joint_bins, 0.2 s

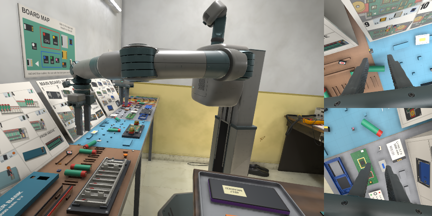R joints 93 63 -99 118 -92 84 7, 516 -353 96, 1 0 -100, 74 -67 0, 34. L joints 87 21 -95 78 -91 84 35, 691 96 64, -1 0 -100, -39 -92 0, 45. Torso joints 722. Base. Camera 533 894 352, -22 -95 -21, -97 21 7

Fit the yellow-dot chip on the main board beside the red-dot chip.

128 128 128 128 128 128 128 69 125 128 127 124 125 125 129 90 128 128 128 128
